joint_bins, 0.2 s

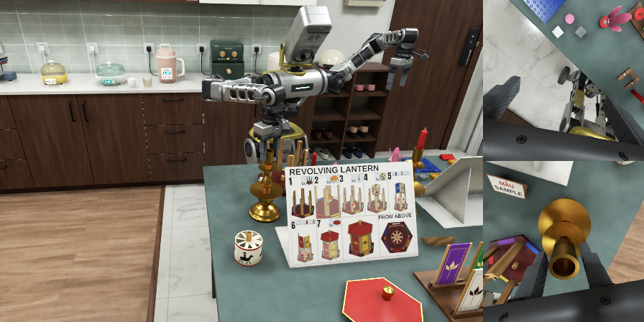R joints 112 59 -101 82 101 -99 -169, 478 -370 242, 0 1 -100, 21 -98 -1, 43. L joints 8 122 18 108 -50 102 -139, 303 365 373, 0 0 -100, 25 -97 0, 110. Torso joints 390. Base. Camera 1336 -893 746, -79 39 -47, 42 90 3

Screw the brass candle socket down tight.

128 128 128 129 128 128 136 7 128 128 128 128 128 128 128 255 128 128 128 128
